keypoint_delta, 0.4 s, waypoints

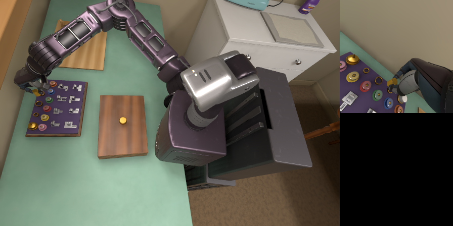R -356 615 349, 0 100 0, -100 0 -9, 6, tips 13 26 105, 13 51 106, 5 37 59, -8 34 52, -18 33 47. Base. Camera 1490, 20 87 45, 97 -23 0

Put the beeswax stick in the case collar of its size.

R500518476493501498505501499t501507498i500493498m500500501r500500500l500500500 B500500500
